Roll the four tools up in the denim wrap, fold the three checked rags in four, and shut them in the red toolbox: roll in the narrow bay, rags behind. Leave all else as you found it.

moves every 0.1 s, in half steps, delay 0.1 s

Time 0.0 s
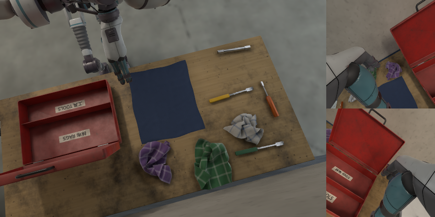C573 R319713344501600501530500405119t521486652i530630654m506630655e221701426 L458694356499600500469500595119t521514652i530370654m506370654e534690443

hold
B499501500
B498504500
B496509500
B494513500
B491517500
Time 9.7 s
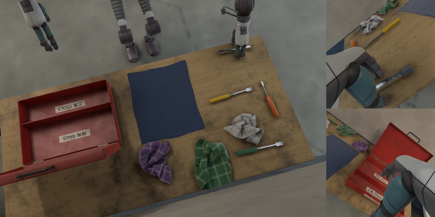C573 R380713403501600501530500405119t521486652i530630654m506630655e281701484 L593800431500600500484500599050t521477653i529407654m506407654e611736568

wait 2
Lt500499500m500501500
L500500500499502502500t500496500i500504500m500504500
Lm500505500
Lt500496500m500505500
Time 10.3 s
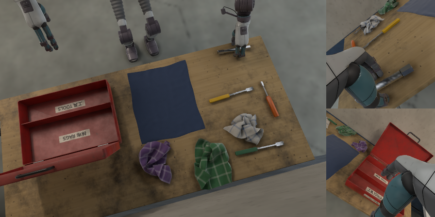C573 R380713403501600501530500405119t521486652i530630654m506630655e281701484 L593800430500600500485500599048t521476653i529408654m506408654e611736568

Lt500496500i500504500m500505500
Lm500505500
Lt500497500i500503500m500505500
Lt500496500i500504500m500505500
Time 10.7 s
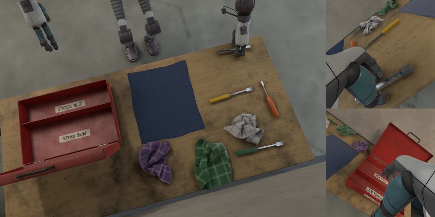C573 R380713403501600501530500405119t521486652i530630654m506630655e281701484 L593800431500600500485500599036t521471653i529413654m506415654e611735569

Lm500505500
Lt500496500i500503500m500505500
Lt500496500i500503500m500505500
Lt500496500i500503500m500505500
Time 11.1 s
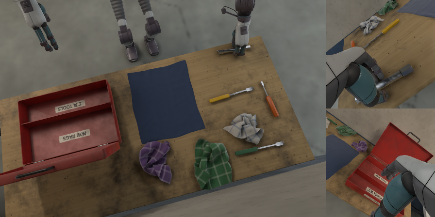C573 R380713403501600501530500405119t521486652i530630654m506630655e281701484 L593800431500600500485500599028t521468653i529417654m506422654e611735569

Lt500496500i500503500m499500500
Lt500495500i500504500m500499500
Lt500495500m500498500
Lt500495500i500504500
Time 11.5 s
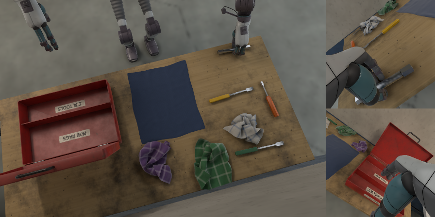C573 R380713403501600501530500405119t521486652i530630654m506630655e281701484 L593800431500600500485500599022t521464653i529421654m506423654e611735569

Lt500495500i500504500
Lt500498500
Li500499500
Lt501492498i500503499m500503499
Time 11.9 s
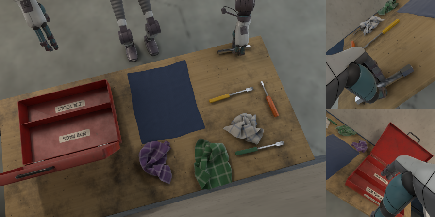C573 R380713403501600501530500405119t521486652i530630654m506630655e281701484 L593800431500600500485500599018t521461654i529424655m506422655e611735569

Lt501484495i500509497m500505498
Lt502478493i500513496m500507498
Lt502480493
Li500513496m500506498
Lm500506497
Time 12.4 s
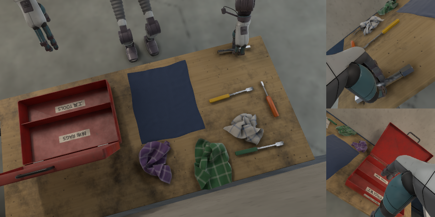C573 R380713403501600501530500405119t521486652i530630654m506630655e281701484 L593800431500600500485500599013t522458653i530425654m506424654e611735569

hold
hold
L500496500
L500488500
L498472499
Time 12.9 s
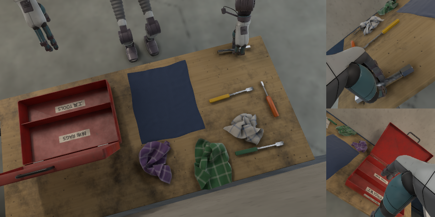C573 R380713403501600501530500405119t521486652i530630654m506630655e281701484 L593799431499600500485500599013t522458653i530425654m505424654e611735569

L498460499
L492452497
L484452491
L464462482500498500500
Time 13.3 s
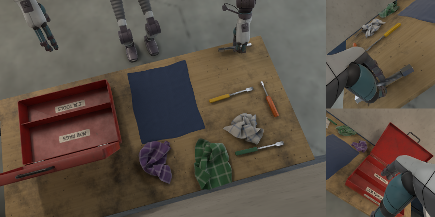C573 R380713403501600501530500405119t521486652i530630654m506630655e281701484 L592793430500600500485500599013t522458653i530425654m505424654e611735569

L446478472
L429490466
L420496462
L414498460500498500500e504506427
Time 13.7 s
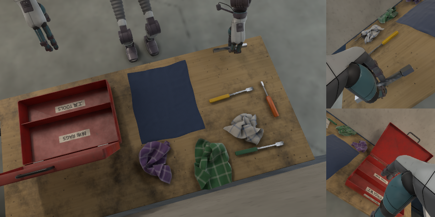C573 R380713403501600501530500405119t521486652i530630654m506630655e281701484 L583787425500600500484500599013t522458653i530425654m505424654e612735561

L414498460e502504423
L415496458i499514495m501506498e500506422
L415498458500498500500e496508414
L415498458e493508412
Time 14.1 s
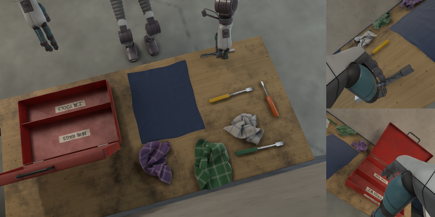C573 R380713403501600501530500405119t521486652i530630654m506630655e281701484 L565787417500600500483500599013t522458653i530425654m506424654e612737546

L414498460e488508409
L414498460498498499500e485508409
L414500460e482508410
L415498458e475508405
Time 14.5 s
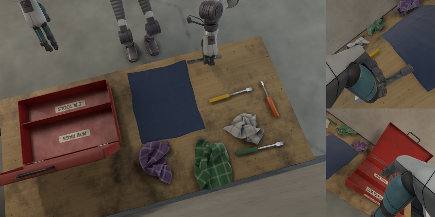C573 R380713403500600501530500405119t521486652i530630654m506630655e281701484 L548787408500600500481500598013t522458653i529425654m506424654e610739528

L415500458e473506406
L415498458500498500500e470506406
L415498461e464506407
L414498460500498500500e460504407
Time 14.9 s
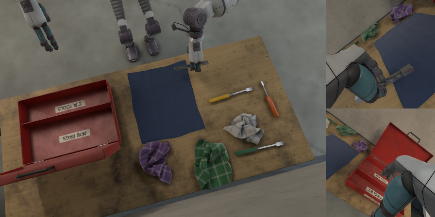C573 R380713403500600501530500405119t521486652i530630654m506630655e281701484 L530787400500600500480500598013t522458653i529425654m506424654e605740509

L414498460e458504410
L415498458e452504411
L416498459500498500500e450502414
L418500460e450504422
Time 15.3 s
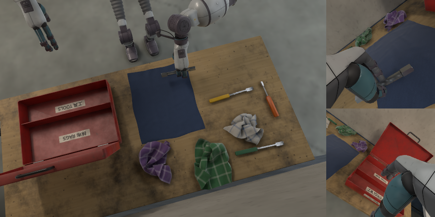C573 R380713403500600501530500405119t521486652i530630654m506630655e281701484 L513787391500600500479500598013t522458653i529425654m506424654e597741490

L423504464e450506429
L437510471e457506443
L453522480e467512460
L475532487497498501500e480518479
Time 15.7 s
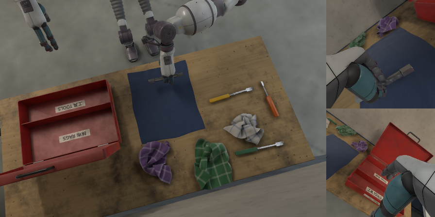C573 R380713403501600501530500405119t521486652i530630654m506630655e281701484 L497788384500600501478499598013t522458653i529425654m506424654e586742475

L489538495e493518493
L497540501
L500534500
L500526500
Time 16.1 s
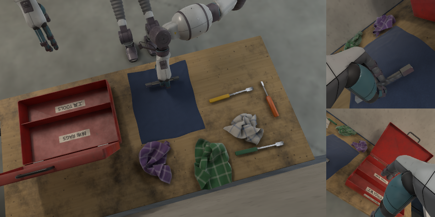C573 R380713403501600501530500405119t521486652i530630654m506630655e281701484 L494795382501600500477500597013t522458653i529425654m506424654e584746472

L500516500
hold
hold
hold
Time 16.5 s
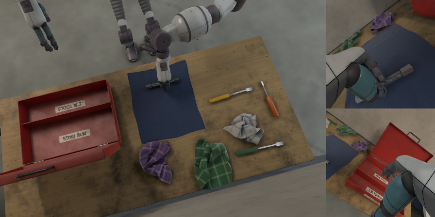C573 R380713403501600501530500405119t521486652i530630654m506630655e281701484 L494799382500600499477501597013t522458653i529425654m506424654e584748473

L500500500t501491498i500507498m500503499
Lt500499500i500501500m500501500
Lt500501500i500499500m500499500
hold
Lt500500499i500499500m500498500
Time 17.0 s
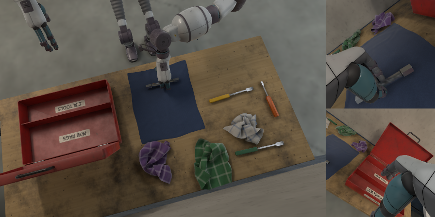C573 R380713403501600501530500405119t521486652i530630654m506630655e281701484 L494799382500600499477501597016t521460653i529423655m506423654e584748473

Lt500500499i500499500
Lt500505500i500495500m500495500
Lt500510500i500490499m500492500
Li500492500
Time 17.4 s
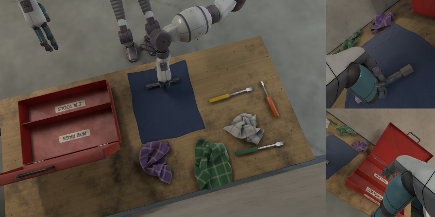C573 R380713403501600501530500405119t521486652i530630654m506630655e281701484 L494799382500600499477501597019t521461653i529422655m506421654e584748473

Lt500506500
hold
Li501500500m500499500
hold
hold
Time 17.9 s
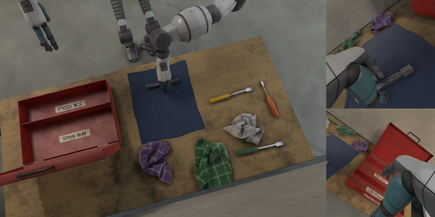C573 R380713403501600501530500405119t521486652i530630654m506630655e281701484 L494799382500600499477501597036t521470653i530414655m506414654e584748473

hold
L502494501t500504500i500496500m500496500
L502488501t500507500i500493500m500493500
L500474500
L500462500
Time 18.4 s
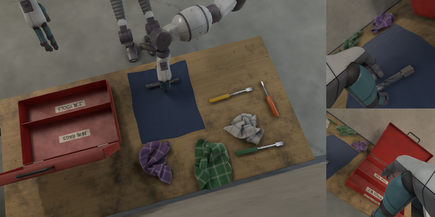C573 R380713403501600501530500405119t521486652i530630654m506630655e281701484 L494798382500600499477501597045t521475653i530409655m506409654e584747473

L501452498e499472497
L507450497e503468499
L522454493
L540468491503500499500
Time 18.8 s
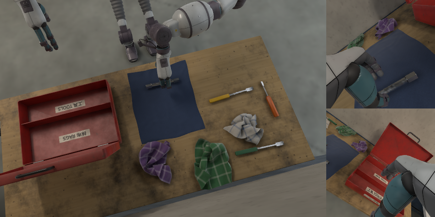C573 R379713403501600501530500405119t521486652i530630654m506630655e281701484 L495787381500600499478501597050t521477653i530407655m506407654e585742473

L562478484
L576490482500498500500
L585496479500496500500e530494540
L589500476e531496543
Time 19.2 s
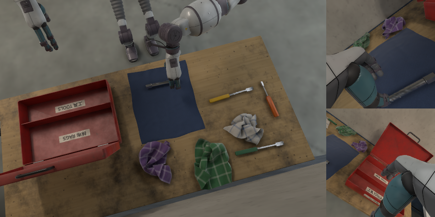C573 R380713403501600501530500405119t521486652i530630654m506630655e281701484 L508784379500600500477500597050t521477653i530407655m506407654e589741478

L592500476500498500500e528496541
L591500478500498500500e526498540
L591500478e522498535
L591500478500498500500e521498534
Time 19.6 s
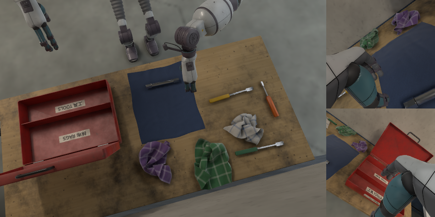C573 R380713403501600501530500405119t521486652i530630654m506630655e281701484 L526784374500600501475499597050t521477653i530407655m506407654e594740486

L589500476500498500500e517498529
L589498476498496499500e515498527
L589500476e513500524
L591500478e511500520
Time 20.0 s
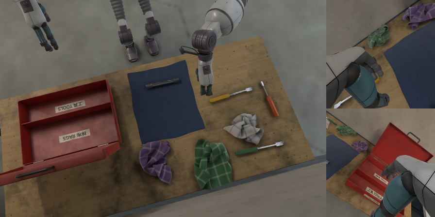C573 R380713403501600500530500405119t521486652i530630654m506630655e281701484 L545784369500600501474499596050t521477653i530407655m506407654e598739492

L591500478500498500500e511500522
L588500478e507502515
L585502479e507502515
L576508482498498499500e504502508
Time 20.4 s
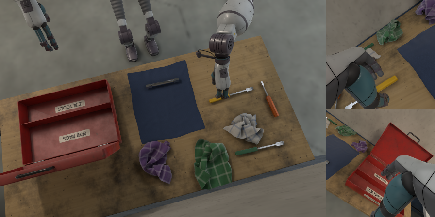C573 R380713403501600500530500405119t521486652i530630654m506630655e281701484 L563784365500600501473499596050t521477653i530407655m506407654e600739496

L556516485
L536526491
L518532495
L508532498500498500500
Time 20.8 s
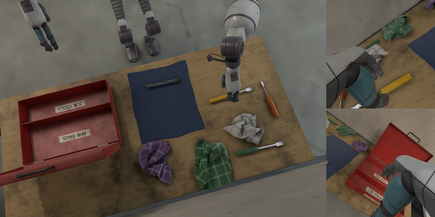C573 R380713403501600501530500405119t521486652i530630654m506630655e281701484 L574788362500600501472499596050t521477653i530407655m506407654e600740497

L503526499
L500516500
L498506499
hold
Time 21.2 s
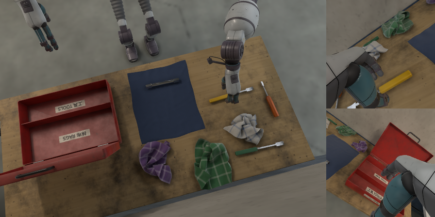C573 R380713403501600501530500405119t521486652i530630654m506630655e281701484 L574793362500600501471499596050t521477653i530407655m506407654e600743497

hold
L500504500
L498508499
L497516498
L497522498
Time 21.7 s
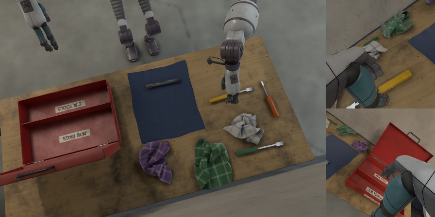C573 R380713403501600501530500405119t521486652i530630654m506630655e281701484 L574794362500600501471499596050t521477653i530407655m506407654e600744497

L497526498
L498526496497502501500
L498518496e500502500
L498512499
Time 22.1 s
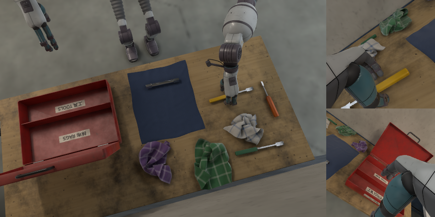C573 R380713403501600501530500405119t521486652i530630654m506630655e281701484 L573798361500600500472500596050t521477653i530407655m506407654e600746497

hold
hold
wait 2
Lt500496500i500503500m500503500
Lt500495500i500505500m500505500
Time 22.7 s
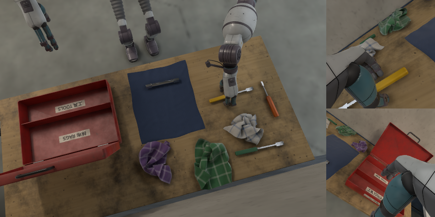C573 R380713403501600501530500405119t521486652i530630654m506630655e281701484 L573800361500600499472500596050t521477653i530407655m506407654e600745497

hold
Lt500497500i500505500m500505500
Lt500497500i500505500m500505500
Li500505500m500505500
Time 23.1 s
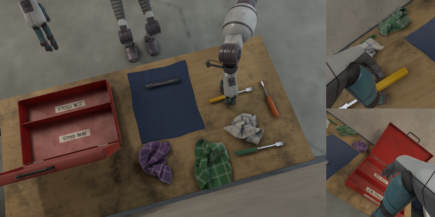C573 R380713403501600501530500405119t521486652i530630654m506630655e281701484 L573800361500600499472500596037t521471653i530414655m506414654e600745497

Lt500497500i500505500m500505500
Lt500497500i500505500m500505500
Lt500497500i500505500m500505500
Lt500497500i500505500m500505500
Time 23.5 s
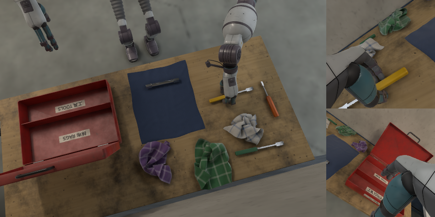C573 R380713403501600501530500405119t521486652i530630654m506630655e281701484 L573800361500600499472500596028t521468653i530420655m506420654e600745497

Lt500497500i500505500m500505500
Lt500496500i500505500m500505500
Lt500496500i500505500m500505500
Lt500496500i500505500m500505500
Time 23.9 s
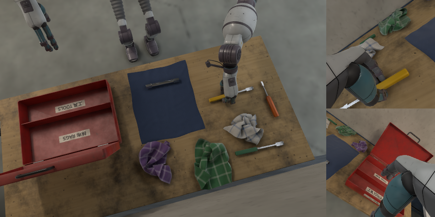C573 R380713403501600501530500405119t521486652i530630654m506630655e281701484 L573800361500600499472500596019t522465653i530425655m506425655e600745497

Lt500501500i500501500m500501500
Lt500493498i500505498m500502498
Lt501484495i499509496m500504497
Lt502478494i499512495m500506497
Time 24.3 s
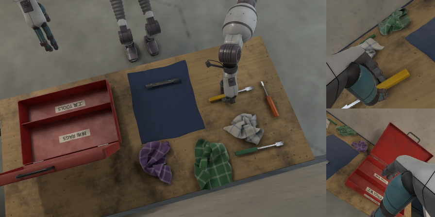C573 R380713403501600501530500405119t521486652i530630654m506630655e281701484 L573800361500600500472500596017t522464653i530427654m506427654e600745497

hold
Li500513496m500506498
hold
hold
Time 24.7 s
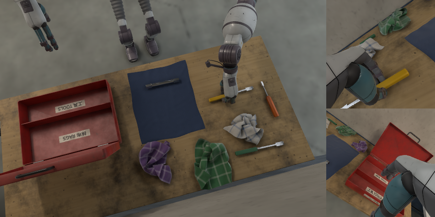C573 R380713403501600501530500405119t521486652i530630654m506630655e281701484 L573800361500600499472500596015t521462653i530427654m506427654e600745497

hold
L500494500
L500486500
L500472500
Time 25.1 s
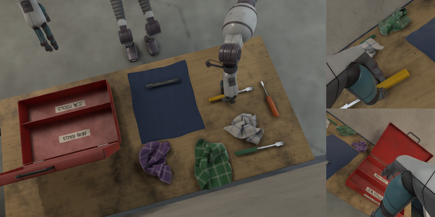C573 R380713403501600501530500405119t521486652i530630654m506630655e281701484 L573799361500600499472500596015t521462653i530428655m505427654e600745497

L498462499
L493454500
L482454502
L462464503
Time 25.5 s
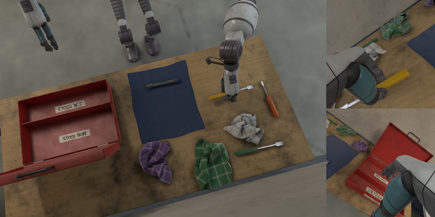C573 R380713403501600501530500405119t521486652i530630654m506630655e281701484 L572792361500600499472501596015t521462653i530428655m505427654e600743497

L441476505e493488483
L422488507e490488479
L414494509501502498500e489492478
L407498508e485500473
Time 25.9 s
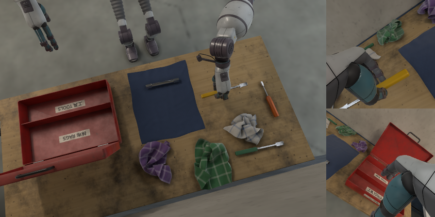C573 R380713403501600501530500405119t521486652i530630654m506630655e281701484 L560787362500600499472501596015t521462653i530428655m505427654e599741494

L405498507502502501500e481504468
L407500508502502501500e481500468
L405500507e477498462
L407498508500502500500e476498461
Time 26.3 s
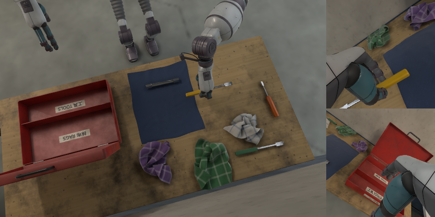C573 R380713403501600501530500405119t521486652i530630654m506630655e281701484 L540787364500600500474500596015t521462653i530428655m505427654e595741488

L405496507e474500460
L407498508502502501500e471502458
L407498508e469502457
L405498507500504500500e468500458
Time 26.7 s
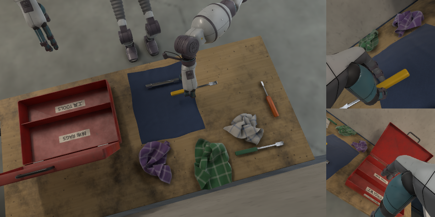C573 R380713403501600501530500405119t521486652i530630654m506630655e281701484 L521787365500600500475500597015t521462653i530428655m505427654e590741480

L407500508e463500455
L407498508e460500453
L407500508502502501500e458500452
L409500508e457500453
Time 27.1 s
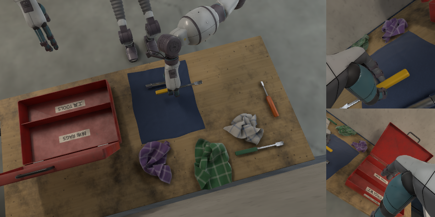C573 R380713403501600501530500405119t521486652i530630654m506630655e281701484 L502787367500600500476500597015t521462653i530428655m505427654e583741471

L417504508500502500500e456500455
L432512507
L451522505
L472532502
